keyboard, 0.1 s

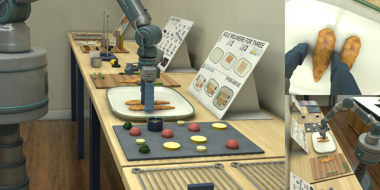R 24 411 1500, -1 100 8, -17 -8 98, 64. Base. Camera 430, 1 25 97, 100 -3 0

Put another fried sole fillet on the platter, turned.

-
